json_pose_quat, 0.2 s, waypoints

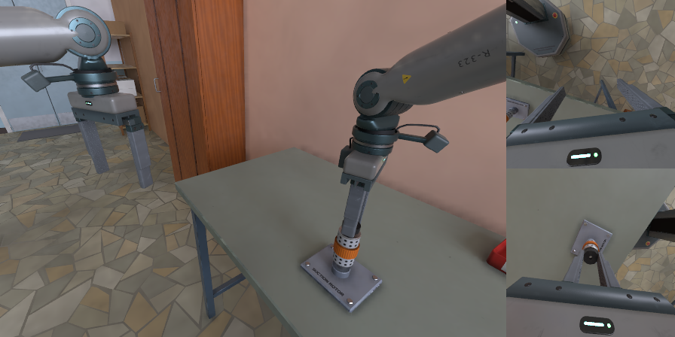R 561 29 1012, 0 0 -100, -98 19 0, 32. L 406 488 1094, 0 0 -100, 0 100 0, 128. Camera 136 44 1329, 80 40 -45, 44 -90 0
{"right": {"position": [0.561, 0.029, 1.012], "rotation": [0.000, 0.637, -0.771, -0.002], "gripper": 0.032}, "left": {"position": [0.406, 0.488, 1.094], "rotation": [0.001, 0.000, -1.000, 0.001], "gripper": 0.128}}

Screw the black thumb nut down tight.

{"right": {"position": [0.560, 0.029, 1.012], "rotation": [0.002, 0.788, -0.615, -0.002], "gripper": 0.047}}
